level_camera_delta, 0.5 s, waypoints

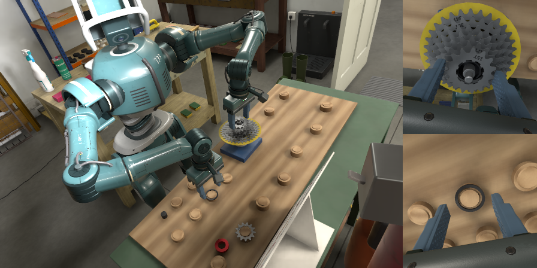R -92 716 560, 1 100 0, -74 1 -68, 56. L 30 624 776, -7 99 8, -73 0 -68, 63. Base. Camera 774, -11 65 75, 99 17 0

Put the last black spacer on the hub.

R500523500500500500500 L498506504496500497494 B500500500
